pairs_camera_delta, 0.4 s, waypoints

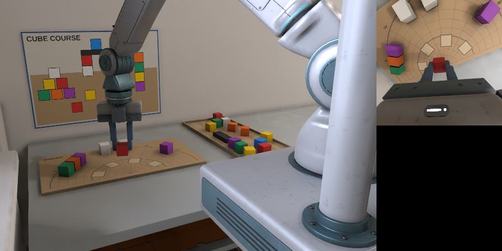R -178 54 895, 1 96 29, 100 -3 8, 29. Base. Camera 382, -1 -96 -29

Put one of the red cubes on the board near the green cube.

position x=-57 y=+29 z=-28 rotation rx=+0.2 ry=+2.1 rz=+0.9 grip=-29
